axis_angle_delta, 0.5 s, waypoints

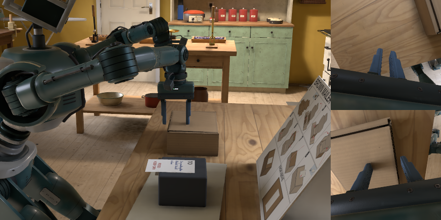R 464 -52 87, 2 0 -100, -100 1 -2, 62. L 460 239 154, 34 0 -94, -61 -76 -22, 16. Base. Camera 478 -1391 500, -3 96 -27, 100 4 1

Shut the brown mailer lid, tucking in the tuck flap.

right position: -0.1 0.0 3.7; rotation: -0.02 1.00 0.02 0.7; gripper: 6.2
left position: 0.0 0.0 0.0
base: 0.0 0.0 0.0
